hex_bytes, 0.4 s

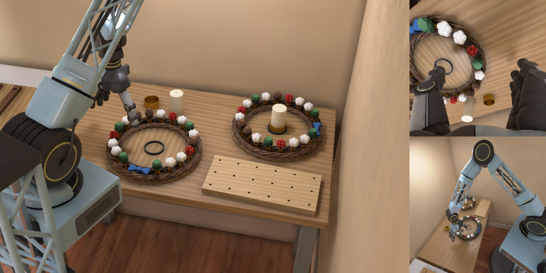R -283 1139 1510, 0 100 0, -74 0 67, 152, tips 0 -87 178, 30 94 177, 0 88 179, -30 93 177. Base. Camera 1271, 1 64 77, 100 -1 0

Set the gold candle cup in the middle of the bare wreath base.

7C881180280280081C00080080B7F38007C87FD8007DE7F78007CA7FC800800800
